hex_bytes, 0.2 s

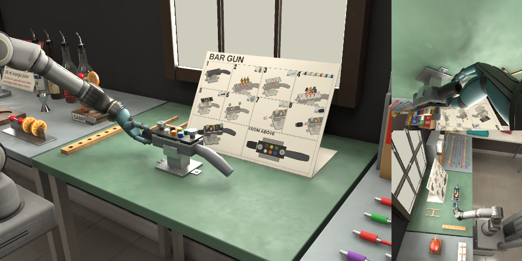R -153 432 1058, 80 2 -61, 29 86 41, 30, tips 8 15 104, 20 58 106, 9 58 105. Base. Camera 1284, -2 37 93, 100 5 0

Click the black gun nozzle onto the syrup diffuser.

8008008008008008006778207A48008098818007F287B800800800800
